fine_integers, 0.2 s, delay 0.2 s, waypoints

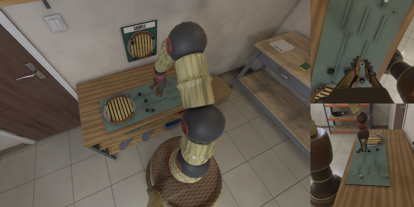R 550 -107 104, 0 -1 -100, -92 -38 0, 13. Camera 40 162 938, 46 -21 -86, -41 -91 0
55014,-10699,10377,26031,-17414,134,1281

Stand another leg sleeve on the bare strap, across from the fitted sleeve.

58628,-258,10377,26150,-17476,106,789
